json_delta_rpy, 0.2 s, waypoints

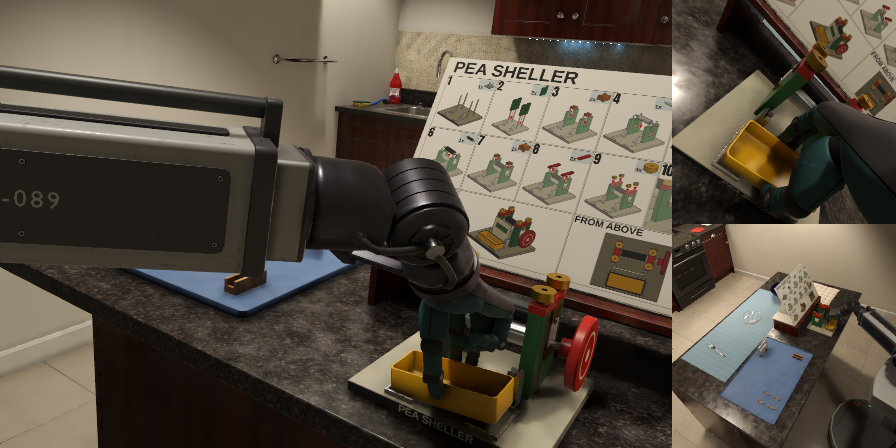R 590 -214 52, 4 -7 -100, 98 20 2, 49, tips 15 14 122, 24 78 123, 7 78 123, -8 29 71, -16 29 62. Base. Camera 88 -541 381, 67 69 -29, 73 -68 7

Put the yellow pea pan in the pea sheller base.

{"arm": {"position": {"x": 0.2, "y": -1.4, "z": -3.1}, "rotation": {"roll": 2.7, "pitch": 0.6, "yaw": 0.0}, "grip": 0.37, "thumb": {"thumb_x": 1.2, "thumb_y": 14.1, "thumb_z": -2.6}, "index": {"index_x": -0.7, "index_y": -8.1, "index_z": -0.7}, "middle": {"middle_x": -0.3, "middle_y": -8.5, "middle_z": -1.8}, "ring": {"ring_x": -0.2, "ring_y": -0.1, "ring_z": -2.3}, "little": {"little_x": 0.7, "little_y": 0.6, "little_z": 1.7}}}
